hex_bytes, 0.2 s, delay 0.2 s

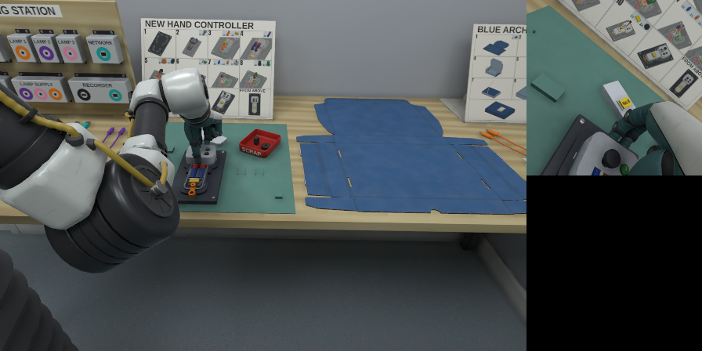R -149 413 650, 1 100 0, 2 0 100, 52, tips 15 14 124, 24 81 125, 6 81 125, -10 40 62, -21 39 56. Base. Camera 458, 1 60 80, 100 -1 0

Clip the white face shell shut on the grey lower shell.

7FF7FA8498008008009C28008008008008008008008008008018007F07FE8077F3800800800
